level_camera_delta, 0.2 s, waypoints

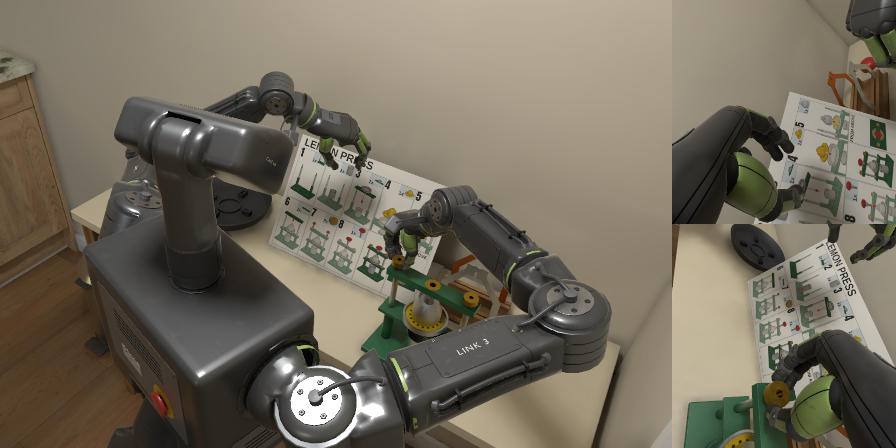R 174 734 832, 1 100 -1, -40 1 91, 21, tips 14 27 124, 24 63 125, 7 63 125, -10 43 56, -22 42 51. L 65 643 1027, 22 95 22, -97 23 -2, 34, tips 14 -22 124, 24 -71 125, 6 -71 125, -10 -40 66, -21 -39 60. Base. Camera 977, 4 62 78, 100 -7 0

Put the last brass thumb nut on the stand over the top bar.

R499499501500537500485t503517495i499492497m500494498r500500500l500500500 L500501501500500500501t500501500i500499500m500500500r500500500l500500500 B500500500
